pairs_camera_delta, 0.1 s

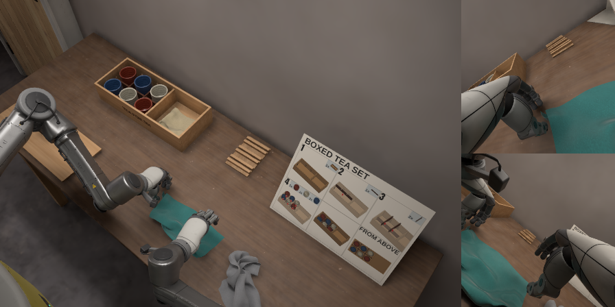R -87 234 1294, 24 24 94, 44 -89 12, 59, tips 12 13 134, 25 88 135, 6 89 135, -11 89 131. L -234 130 1446, 3 54 84, -44 76 -47, 35, tips 14 -26 134, 25 -77 135, 7 -77 135, -11 -77 132. Base. Camera 1300, -2 -56 -83

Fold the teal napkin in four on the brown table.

R: position x=+0 y=+0 z=+0 grip=+1 thumb thumb_x=+0 thumb_y=+0 thumb_z=+0 index index_x=+0 index_y=+0 index_z=+0 middle middle_x=+0 middle_y=+0 middle_z=+0 ring ring_x=+0 ring_y=+0 ring_z=+0 | L: position x=+0 y=+6 z=+12 rotation rx=+0.1 ry=+0.2 rz=+0.0 grip=+2 thumb thumb_x=+0 thumb_y=+1 thumb_z=+0 index index_x=+0 index_y=-1 index_z=+0 middle middle_x=+0 middle_y=-1 middle_z=+0 ring ring_x=+0 ring_y=+0 ring_z=+0 | base forward=+0 left=+0 turn_left=+0.0
